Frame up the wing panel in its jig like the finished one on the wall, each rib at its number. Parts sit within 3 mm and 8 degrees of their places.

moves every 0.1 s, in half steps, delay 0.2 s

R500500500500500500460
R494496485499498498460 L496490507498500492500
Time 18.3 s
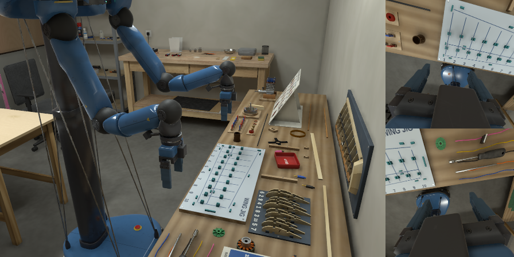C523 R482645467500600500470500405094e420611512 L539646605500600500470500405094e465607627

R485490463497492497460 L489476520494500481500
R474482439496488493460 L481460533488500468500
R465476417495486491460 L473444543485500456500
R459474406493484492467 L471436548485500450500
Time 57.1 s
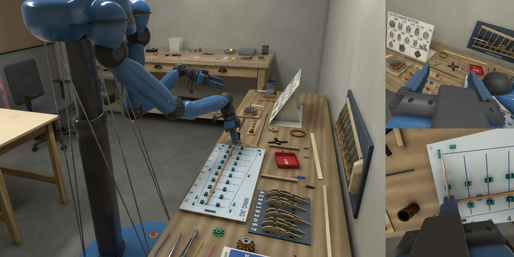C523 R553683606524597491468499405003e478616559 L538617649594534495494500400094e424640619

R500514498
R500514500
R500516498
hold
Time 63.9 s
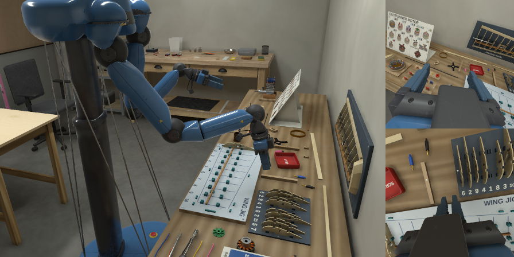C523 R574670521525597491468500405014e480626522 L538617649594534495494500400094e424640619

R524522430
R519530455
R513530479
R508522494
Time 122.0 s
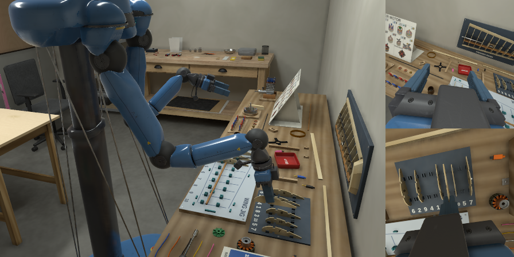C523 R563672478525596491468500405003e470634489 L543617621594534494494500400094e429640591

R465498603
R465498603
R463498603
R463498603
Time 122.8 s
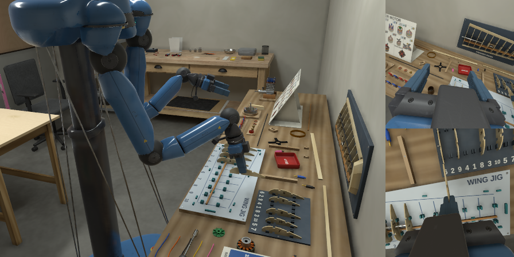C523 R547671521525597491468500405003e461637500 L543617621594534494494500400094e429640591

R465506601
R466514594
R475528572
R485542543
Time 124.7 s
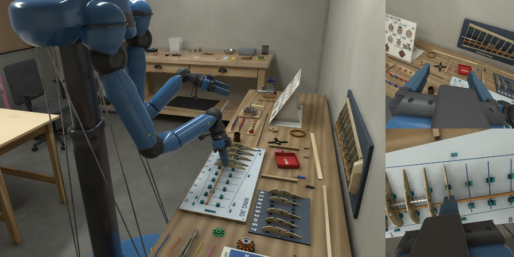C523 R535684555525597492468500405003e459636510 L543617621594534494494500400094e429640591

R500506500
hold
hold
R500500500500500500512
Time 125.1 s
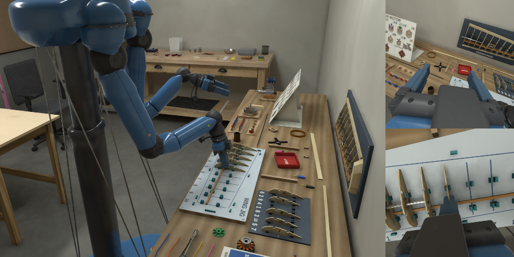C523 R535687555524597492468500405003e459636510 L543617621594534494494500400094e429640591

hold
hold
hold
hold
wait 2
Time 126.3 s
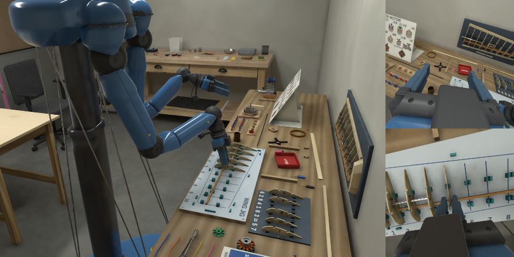C523 R535679554524597492468500405015e459636510 L543617621594534494494500400094e429640591

R564478436
R573490425
R575492425
R575492425
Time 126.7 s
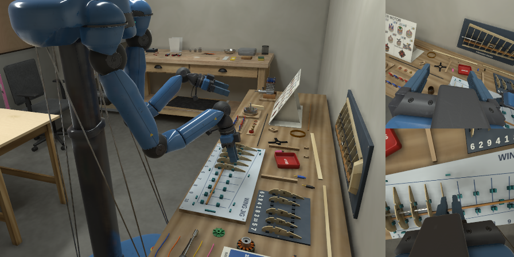C523 R545673544524597492468500405015e463635508 L543617621594534494494500400094e429640591

R575490425
R573490425
R573490425
R575494427
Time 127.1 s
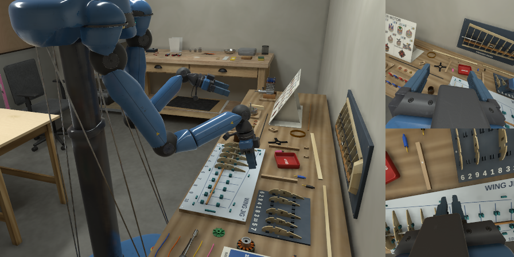C523 R562672527524597492468500405015e473631505 L543617621594534494494500400094e429640591

R573502429
R558518444
R542530463
R525530482
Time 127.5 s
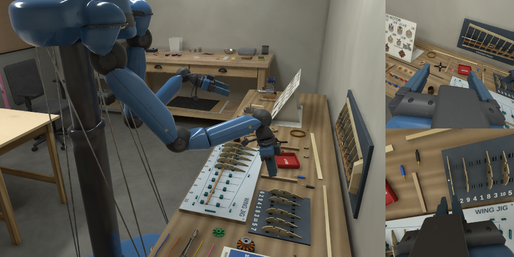C523 R580673510524597492467500405015e487624500 L543617621594534494494500400094e429640591

R510526495
R502514500
hold
hold
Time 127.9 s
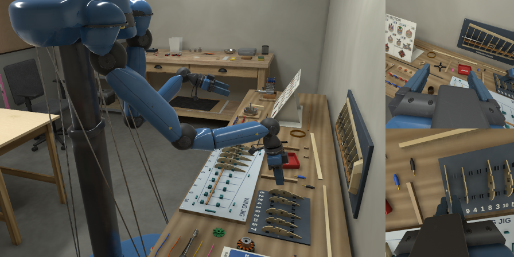C523 R583678507524597492468500405015e490622499 L543617621594534494494500400094e429640591

hold
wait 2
R504518500
R508534497
R510538497
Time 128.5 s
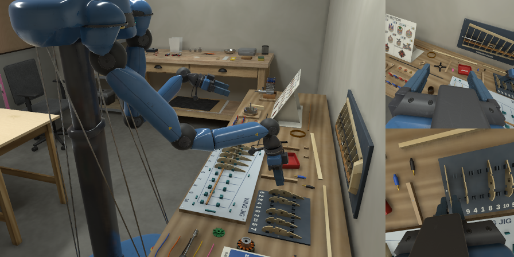C523 R583679507524597492468500405015e490622499 L543617621594534494494500400094e429640591

R510538497
R508530497
R504518498
R502508500
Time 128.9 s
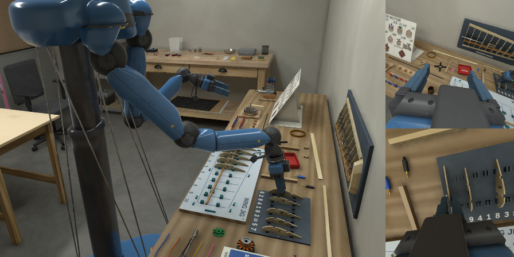C523 R586687507524597492467500405015e493620499 L543617621594534494494500400094e429640591

R500502500
hold
R500500500500500500486
hold
hold
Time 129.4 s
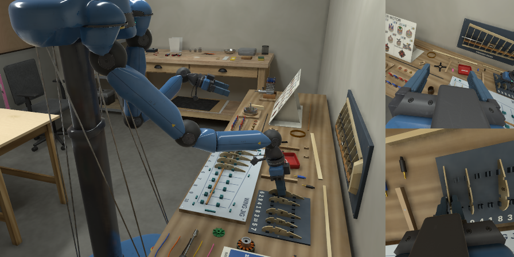C523 R586689506524597492467500405015e494619499 L543617621594534494494500400094e429640591

hold
hold
hold
hold
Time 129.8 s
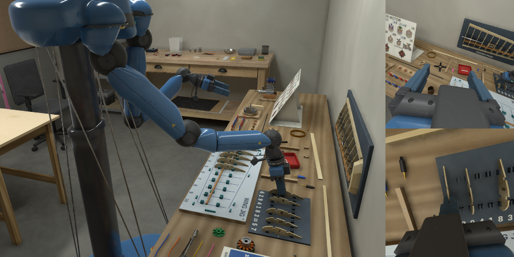C523 R586689506524597492467500405003e494619499 L543617621594534494494500400094e429640591

hold
R500480500
R500460500
R496446502
R488440505500500500500
R467448520
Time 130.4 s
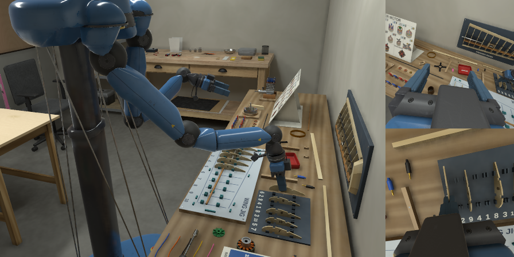C523 R586683506524597492468500405003e493620499 L543617621594534494494500400094e429640591

R444464538
R427480547
R419490554
R415496554
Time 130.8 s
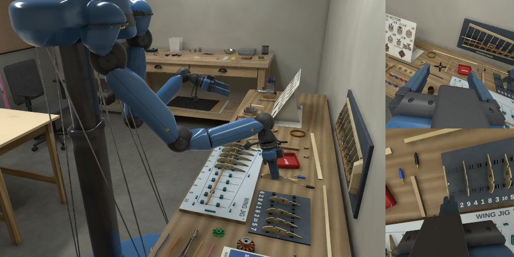C523 R577673512525596492468500405003e486625501 L543617621594534494494500400094e429640591

R415500554
R417500554
R417498554
R417496554
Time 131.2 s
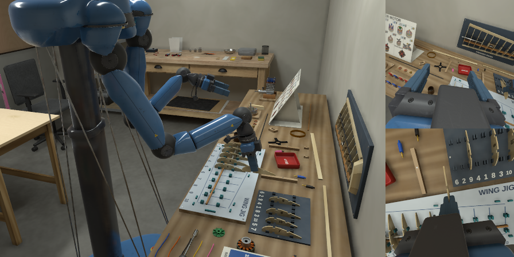C523 R559672524525596492468500405003e472632503 L543617621594534494494500400094e429640591

R417498554
R419506554
R427516547
R450532531
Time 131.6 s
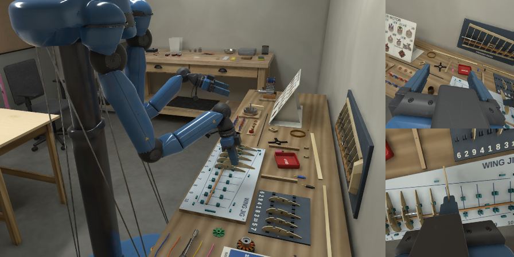C523 R538672538525596492467500405003e457637503 L543617621594534494494500400094e429640591

R475542516
R492542507
R500532502
R500518500
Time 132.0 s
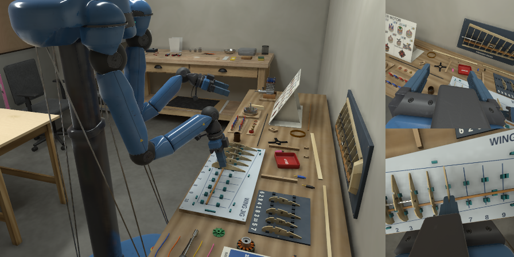C523 R531679542525597491467500405003e452638502 L543617621594534494494500400094e429640591

hold
hold
hold
hold
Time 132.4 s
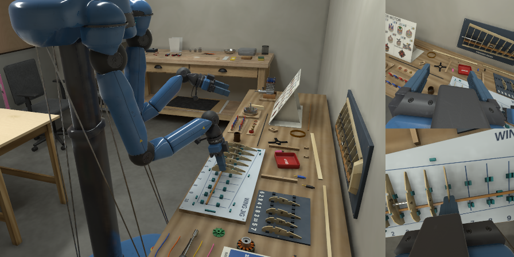C523 R531682542525597492468500405003e452639502 L543617621594534494494500400094e429640591

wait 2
R500504500
R502510500
R500514500
R500514500
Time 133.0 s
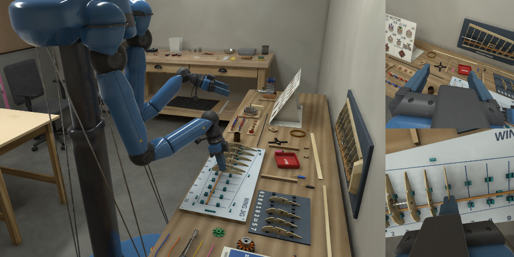C523 R531683542525597492468500405003e452639502 L543617621594534494494500400094e429640591

R500516500
R500514500
R500508500
hold
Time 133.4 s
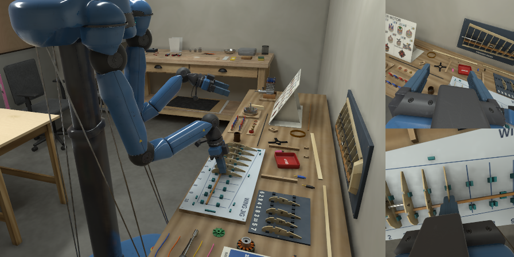C523 R531686542524597492468500405003e451639502 L543617621594534494494500400094e429640591

hold
R500500500
hold
hold
hold
R500500500500500500512
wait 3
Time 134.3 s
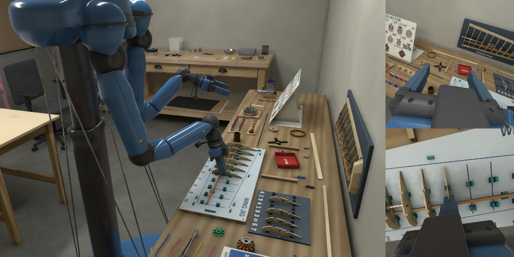C523 R531687542525597492468500405003e451639502 L543617621594534494494500400094e429640591

hold
hold
R496476500
R492454499
R495448486
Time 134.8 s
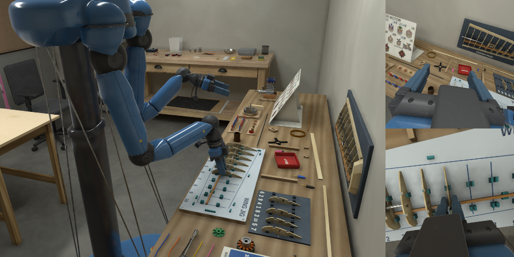C523 R531687542524597492468500405015e451639502 L543617621594534494494500400094e429640591

R504452466
R518464437
R530478412
R537486399
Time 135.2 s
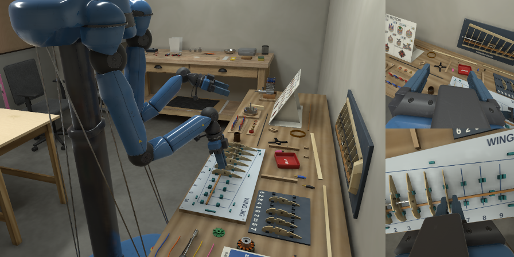C523 R530676539525597492468500405015e451639501 L543617621594534494494500400094e429640591

R539492397
R539494397
R539494399
R539494399
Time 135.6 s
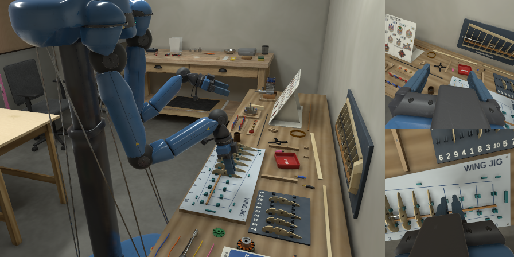C523 R538673517524597492468500405015e452639496 L543617621594534494494500400094e429640591

R539494399
R539492399
R539492399
R539494399
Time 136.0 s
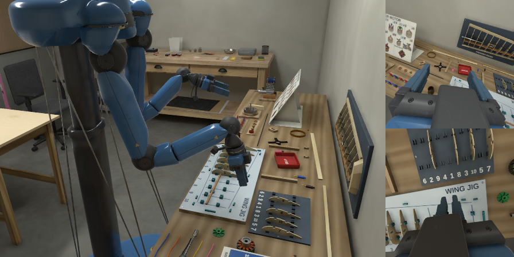C523 R547671495524597492468500405015e457638492 L543617621594534494494500400094e429640591

R539496401
R539500401
R538506403
R535518423
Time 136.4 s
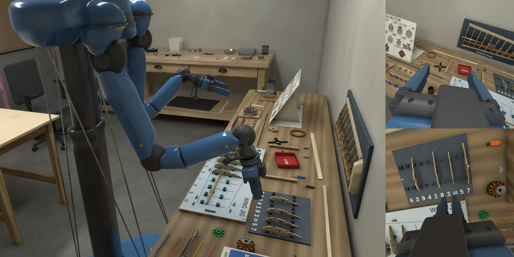C523 R556670472524597492468500405015e466636487 L543617621594534494494500400094e429640591

R529530448
R518532473
R509526491
R502514500
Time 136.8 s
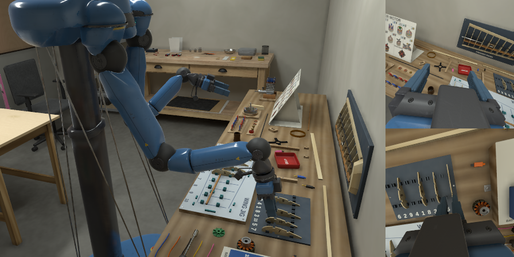C523 R564674455524597492468500405015e474632480 L543617621594534494494500400094e429640591

R500504502
hold
hold
hold
